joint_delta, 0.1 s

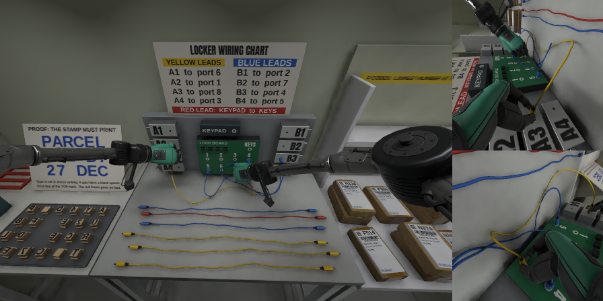R joints 88 19 -131 70 24 -17 6, 644 -89 53, 77 -29 -56, 8 93 -37, 2, tips 16 34 125, 17 55 125, 6 45 63, -10 43 56, -22 42 51. L joints 96 41 -131 70 21 21 10, 649 210 129, 75 -4 -66, 5 100 0, 1, tips 14 -35 125, 17 -56 126, 7 -45 64, -10 -43 57, -22 -41 52. Torso joints 321. Base. Head 0 36. Camera 108 0 609, 78 0 -63, 0 -100 0

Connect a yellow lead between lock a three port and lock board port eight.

R498486489470515519496498t501511497i501490496m500499501r500500500l500500500 L485488512471483509517499t500487496i502513495m500500500r500500500l500499499 B500500500 E501500
